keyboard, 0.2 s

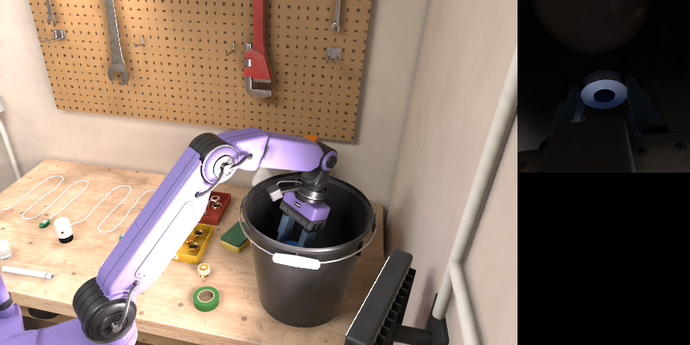R 74 624 713, -26 95 -18, 59 0 -81, 52. Camera 796, 0 52 85, 100 0 0

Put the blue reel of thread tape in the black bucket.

> d9 f43 s2 x10
